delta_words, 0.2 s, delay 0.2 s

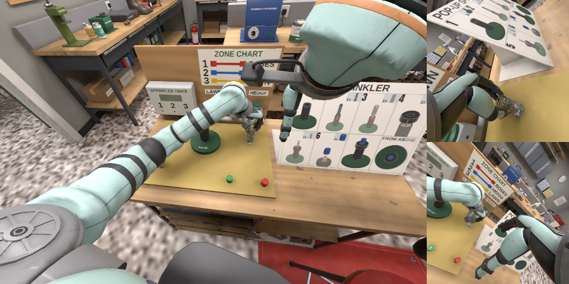R 129 206 228, 0 100 0, 34 0 94, 81, tips 13 -10 103, 18 89 104, 3 90 105. L 132 441 427, 0 100 0, -87 0 -50, 24, tips 13 -21 104, 18 -56 105, 3 -58 105. Camera 527, -4 76 64, 100 5 0

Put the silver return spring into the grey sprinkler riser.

R tipaway 0 L up 2 close 15t501493498i500504499m500503499
